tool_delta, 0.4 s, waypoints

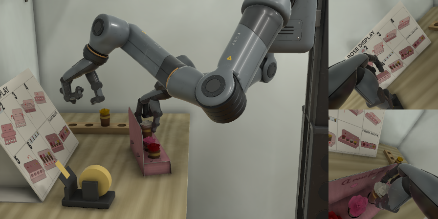R -58 517 1475, -11 99 -8, -71 -2 70, 19, tips 18 21 123, 25 68 125, 6 45 63, -14 43 56. L -221 382 1266, 7 100 -2, 97 -8 -24, 28, tips 18 -16 108, 27 -77 109, 6 -44 75, -13 -40 67. Base. Camera 618, 0 30 95, 100 1 0

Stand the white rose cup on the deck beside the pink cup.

R496500527500500500485t501512498i499489497m500500500r500500500 L500500500500500500501t500500500i500500500m500500501r500500500 B500500500
